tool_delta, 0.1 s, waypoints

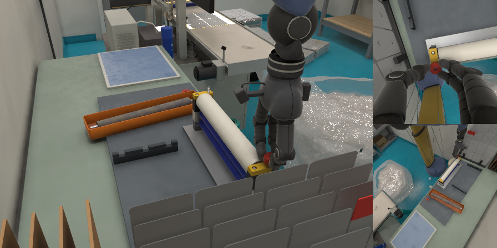R 163 412 521, 0 100 0, -8 0 100, 17, tips 0 -22 176, 15 18 177, -15 18 178. Base. Camera 1442, -1 54 84, 100 2 0

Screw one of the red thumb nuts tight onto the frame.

R500500499500500571485t500511496i500493498m500492497 B500500500
